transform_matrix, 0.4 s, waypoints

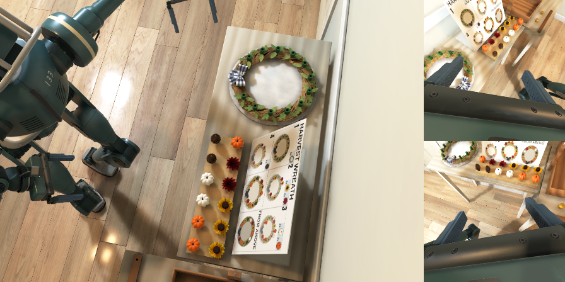R 357 -120 1126, 47 60 -65, 80 -59 3, 110. L 364 457 1180, 61 -47 -63, -66 -75 -7, 110. Base. Camera 899 -180 2336, -22 28 -93, 82 58 -2
right matrix: 0.364 0.804 0.470 0.357 0.533 -0.594 0.602 -0.120 0.763 0.032 -0.645 1.126; gripper: 0.110
left matrix: 0.441 -0.655 0.613 0.364 -0.461 -0.752 -0.472 0.457 0.770 -0.074 -0.634 1.180; gripper: 0.110
base: 0.000 0.000 0.000

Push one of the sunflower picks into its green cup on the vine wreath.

right matrix: 0.365 0.804 0.470 0.357 0.534 -0.594 0.602 -0.120 0.763 0.031 -0.645 1.127
base: 0.045 0.057 -0.087
